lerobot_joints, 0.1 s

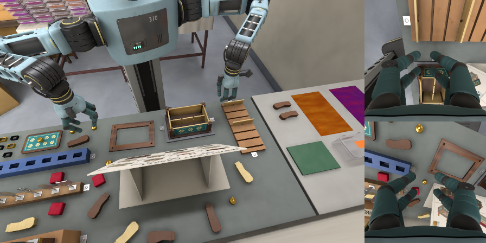R joints 94 98 -85 137 96 -96 -50, 313 -339 181, 0 0 -100, 0 100 0, 33, tips 19 -25 131, 19 25 131, -19 25 131, -19 -25 131. L joints 105 62 -110 121 -87 80 40, 406 225 121, 0 -1 -100, 95 -30 1, 16, tips 18 16 131, 19 -16 131, -19 -16 131, -19 16 131. Torso joints 673. Base. Camera 786 -194 691, -50 27 -82, 47 88 -1
{"right_j1.pos": 94.3, "right_j2.pos": 97.7, "right_j3.pos": -85.0, "right_j4.pos": 137.2, "right_j5.pos": 96.4, "right_j6.pos": -96.5, "right_j7.pos": -50.3, "right_grip.pos": 30, "right_thumb_x.pos": 18.6, "right_thumb_y.pos": -24.6, "right_thumb_z.pos": 130.9, "right_index_x.pos": 18.6, "right_index_y.pos": 25.0, "right_index_z.pos": 131.0, "right_middle_x.pos": -18.6, "right_middle_y.pos": 24.5, "right_middle_z.pos": 131.3, "right_ring_x.pos": -18.6, "right_ring_y.pos": -24.6, "right_ring_z.pos": 130.9, "left_j1.pos": 104.9, "left_j2.pos": 62.3, "left_j3.pos": -110.3, "left_j4.pos": 121.3, "left_j5.pos": -87.5, "left_j6.pos": 79.6, "left_j7.pos": 40.1, "left_grip.pos": 15, "left_thumb_x.pos": 18.3, "left_thumb_y.pos": 16.4, "left_thumb_z.pos": 131.4, "left_index_x.pos": 18.6, "left_index_y.pos": -16.0, "left_index_z.pos": 131.0, "left_middle_x.pos": -18.6, "left_middle_y.pos": -16.2, "left_middle_z.pos": 131.2, "left_ring_x.pos": -18.6, "left_ring_y.pos": 16.0, "left_ring_z.pos": 130.9, "t1.pos": 673.4, "forward.pos": 0.0, "left.pos": 0.0, "turn_left.pos": 0.0}

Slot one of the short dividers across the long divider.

{"right_j1.pos": 94.3, "right_j2.pos": 97.6, "right_j3.pos": -85.0, "right_j4.pos": 137.2, "right_j5.pos": 96.3, "right_j6.pos": -96.5, "right_j7.pos": -50.3, "right_grip.pos": 30, "right_thumb_x.pos": 18.6, "right_thumb_y.pos": -24.9, "right_thumb_z.pos": 131.2, "right_index_x.pos": 18.6, "right_index_y.pos": 25.5, "right_index_z.pos": 130.6, "right_middle_x.pos": -18.6, "right_middle_y.pos": 23.8, "right_middle_z.pos": 130.6, "right_ring_x.pos": -18.6, "right_ring_y.pos": -24.2, "right_ring_z.pos": 130.9, "left_j1.pos": 102.0, "left_j2.pos": 71.2, "left_j3.pos": -113.3, "left_j4.pos": 118.7, "left_j5.pos": -92.3, "left_j6.pos": 77.5, "left_j7.pos": 29.5, "left_grip.pos": 15, "left_thumb_x.pos": 18.3, "left_thumb_y.pos": 16.5, "left_thumb_z.pos": 131.3, "left_index_x.pos": 18.6, "left_index_y.pos": -16.1, "left_index_z.pos": 130.9, "left_middle_x.pos": -18.6, "left_middle_y.pos": -17.1, "left_middle_z.pos": 131.2, "left_ring_x.pos": -18.6, "left_ring_y.pos": 15.9, "left_ring_z.pos": 131.0, "t1.pos": 673.5, "forward.pos": 0.0, "left.pos": 0.0, "turn_left.pos": 0.0}
